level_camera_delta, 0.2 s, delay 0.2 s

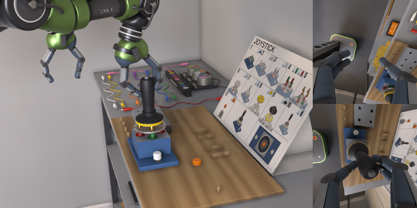R -50 392 1091, 27 95 11, 88 -30 38, 32, tips 0 -25 145, 12 24 146, -12 25 147. L -313 400 1272, -6 100 -3, 91 7 40, 68, tips 0 43 145, 12 -42 146, -12 -42 147. Base. Camera 601, -2 37 93, 100 6 0

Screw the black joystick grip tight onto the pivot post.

R500500500501515500485t500514496i500489497m500487496 L500500500500500500501t500500500i500500500m500499500 B500500500
